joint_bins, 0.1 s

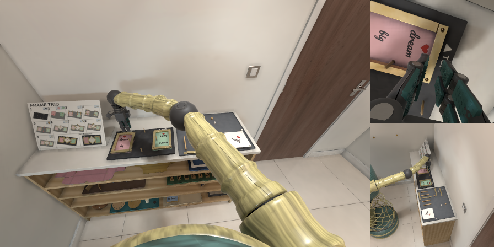R joints 88 -13 77 40 98 80 144, 894 276 83, 1 0 -100, 100 -4 1, 22. Torso joints 714. Base. Head -9 40. Camera 134 -12 722, 75 -11 -65, -15 -99 0

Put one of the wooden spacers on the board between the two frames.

131 133 129 135 128 128 130 67 128 128 128 128 128 128
